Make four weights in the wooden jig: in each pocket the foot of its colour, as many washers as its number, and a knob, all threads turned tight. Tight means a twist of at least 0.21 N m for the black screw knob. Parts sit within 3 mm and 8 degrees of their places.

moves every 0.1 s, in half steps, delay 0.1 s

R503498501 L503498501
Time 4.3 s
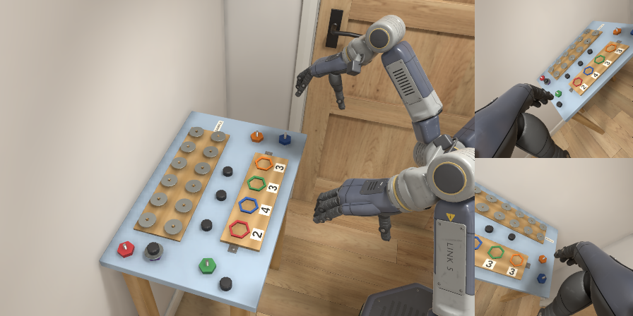C545 R552662467500600500413500550096t515488623i521606624m504606625r487607622l472604602e613665418 L552654364500600500587500450096t515512623i521394624m504394625r487393622l472396602e576661300

R503492501 L503492501
R503480501e500482500 L503480501e500482500
R503468501e502466499 L504466500e503470501
R504464500e502464499 L505464502e503466501
R505472502e501474502 L505472502e503476501
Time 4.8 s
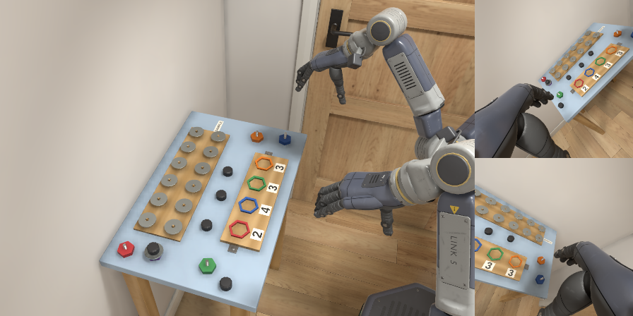C545 R551657467500600500413500550096t515488623i521606624m504606625r487607622l472604602e613660418 L552649364500600500587500450096t515512623i521394624m504394625r487393622l472396602e575657300

hold
R503498501
hold
hold
hold
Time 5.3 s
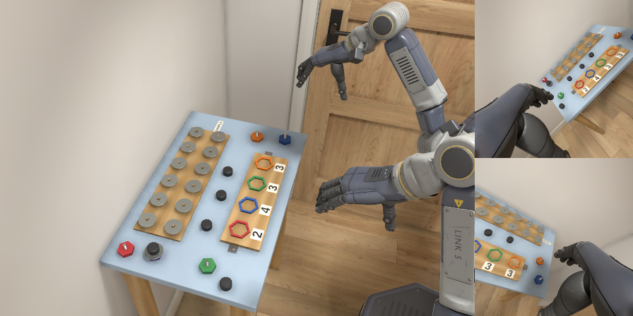C545 R551655467500600500413500550096t515488623i521606624m504606625r487607622l472604602e613657418 L552646364500600500587500450096t515512623i521394624m504394625r487393622l472396602e576653301

B501500501
B506500504
B516501509
B527503515
B536504520
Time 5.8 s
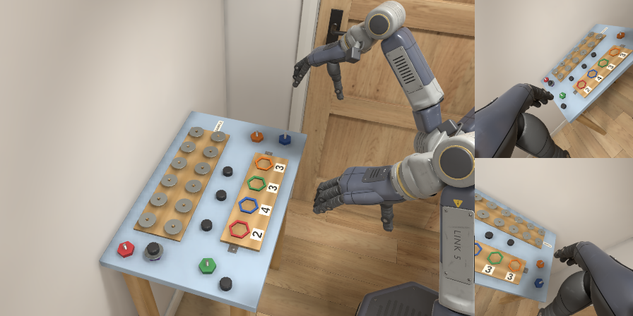C545 R547654467500600500412500548096t515488623i521606624m504606625r487607622l472604602e610657419 L549646364500600500588500452096t515512623i521394624m504394625r487393622l472396602e574653301

B543504525
B548505528
L503498501 B551505530
B552505530
B551505529
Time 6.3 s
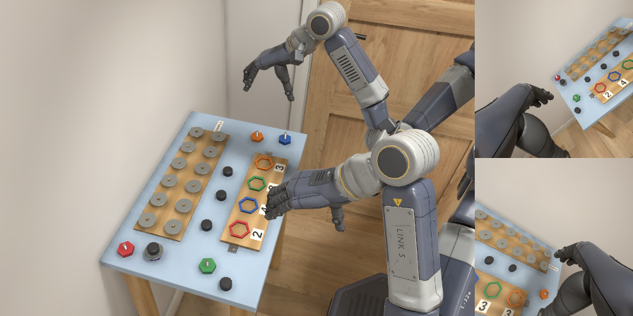C545 R514655465500600500408500539096t515488623i521606624m504606625r487607622l472604602e585657422 L527646362500600500592500461096t515512623i521394624m504394625r487393622l472396602e560653302

B547505527
B541504524
B534504520
B525503514
B514501508
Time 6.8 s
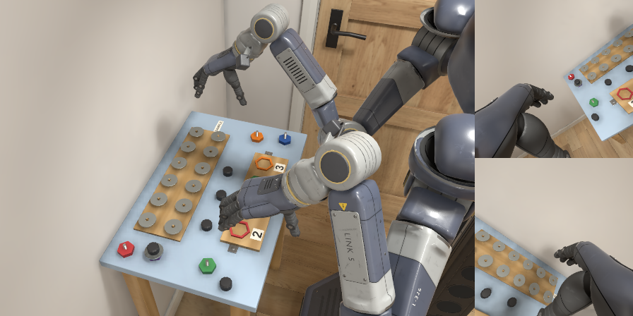C545 R486655459500600500405500530096t515488623i521606624m504606625r487607622l472604602e559657424 L508646358501600500595499470096t515512623i521394624m504394625r487393622l472396602e546653301

hold
hold
hold
hold
hold
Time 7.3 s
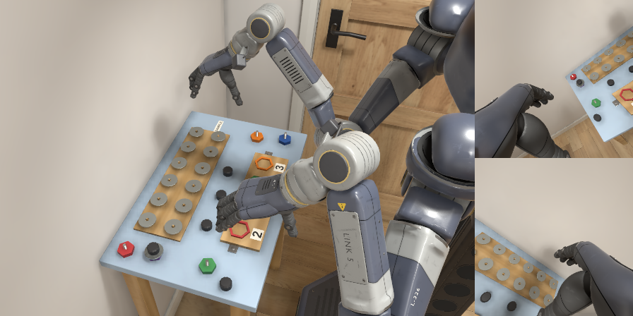C545 R485654458500600500404500530096t515488623i521606624m504606625r487607622l472604602e555657424 L508646358500600500596500470096t515512623i521394624m504394625r487393622l472396602e544653301

hold
hold
hold
hold
hold
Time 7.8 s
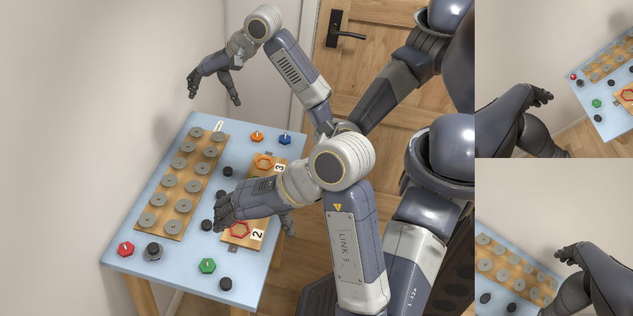C545 R484655459500600500405500530096t515488623i521606624m504606625r487607622l472604602e555657424 L507646358500600500596500470096t515512623i521394624m504394625r487393622l472396602e544653301

hold
Li499500500m500510500r500504501
Li497500500m500534493r500524499l501512505
Li495500500m501555471r501558481l504543504
Li495500500m502550457r502561455l507563481
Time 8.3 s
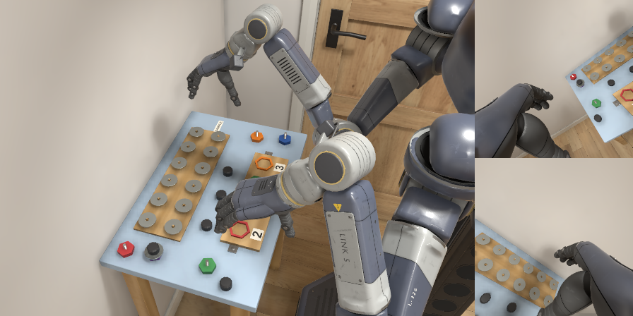C545 R484655459500600500404500530096t515488623i521606624m504606625r487607622l472604602e555657424 L507646358500600500596500470092t515512623i519394624m504416623r487408622l472402605e544653301

Lm502529460r503540449l506551455
Lm501509478l503524457
Lm500502492
Lm500500495l500500494
Lr500500496l500500496
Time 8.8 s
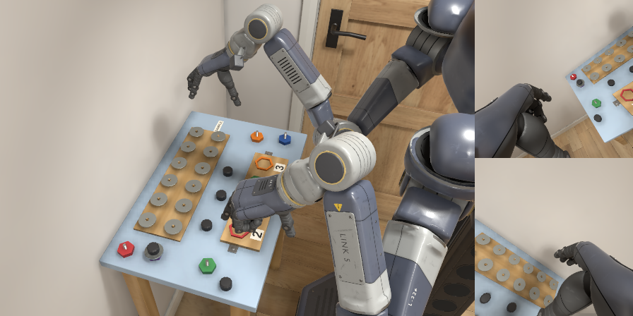C545 R484655459500600500404500530096t515488623i521606624m504606625r487607622l472604602e555657424 L507646358500600500596500470072t515512623i515395624m506456578r490460570l478461563e544653301

hold
Lr500500498
Lr500500499
Ri499500500m500490500r500497501
Ri497500500m500466493r500476499l501488505
Ri495500500m501445471r501442481l505457504
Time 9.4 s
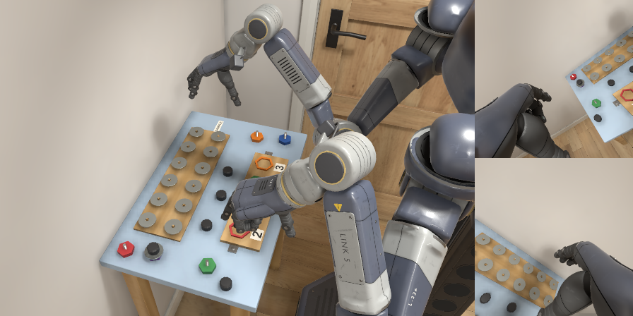C545 R484655458500600500404500530096t515488623i521606624m504601625r487605622l472604602e555657424 L507646358500600500596500470072t515512623i515395624m506456575r490460566l478461560e544653301

Ri495500500m502450457r502439455l507437481
Rm502471460r502460450l506449455
Rm501491479l502476457
Rm501497492r501499487l500497475
Rm500499494r501500497l500500494
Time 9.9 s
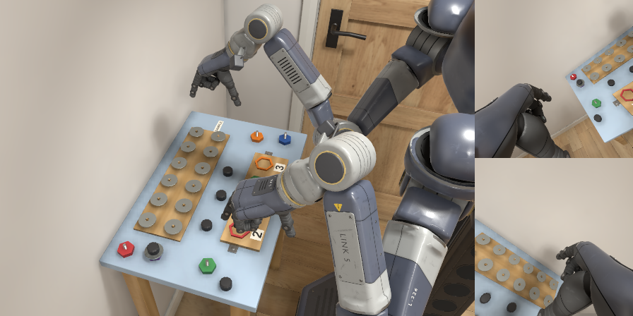C545 R484655458500600500405500530072t515488623i515605624m506544579r489540572l478538565e555657424 L507646358500600500596500470072t515512623i515395624m506456575r490460566l478461560e544653301

Rm500500495r501500498l501500498
Rr500500496l501501497
hold
Rl500500498
L504502501
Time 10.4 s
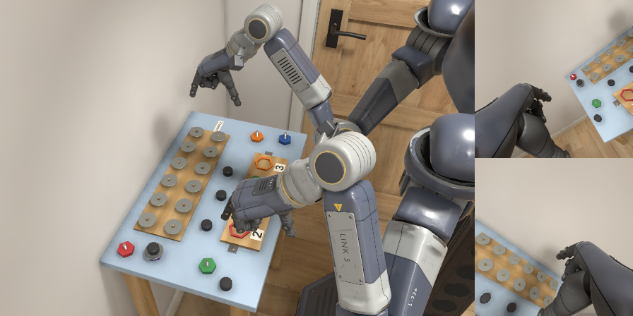C545 R484655459500600500404500530072t515488623i515605624m506544574r490540567l479539560e555657424 L507646358500600500596500470072t515512623i515395624m506456575r490460566l478461560e544653301

L506508499499500496500
L507514494501498494500
L508522492500498492500
L510528489500498490500e528516495
L514534489501498487500e534518494
